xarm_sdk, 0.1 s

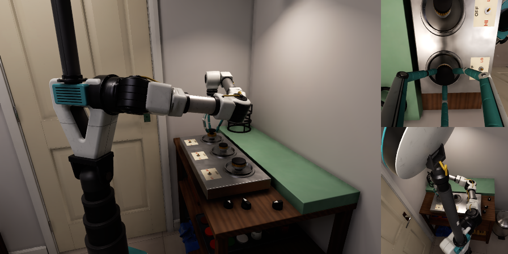R 590 -323 924, 0 1 -100, -2 100 1, 46, tips 0 -28 199, 26 15 199, -26 16 199. Base. Camera -545 -603 1335, 89 32 -32, 33 -94 -3
arm.set_servo_cartesian([589.9, -322.9, 923.7, 179.6, 0.2, -178.7])
arm.set_gripper_position(225)
arm.move_thumb(0.0, -28.2, 199.0)
arm.move_index(25.8, 15.5, 199.4)
arm.move_middle(-25.9, 15.8, 199.5)
base.move(0.0, 0.0, 0.0)

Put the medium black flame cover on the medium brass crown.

arm.set_servo_cartesian([588.8, -323.5, 923.6, 179.6, 0.2, -178.6])
arm.set_gripper_position(155)
arm.move_thumb(0.0, -18.8, 197.0)
arm.move_index(10.1, 8.0, 195.4)
arm.move_middle(-10.0, 7.5, 195.4)
base.move(0.0, -0.1, 0.0)
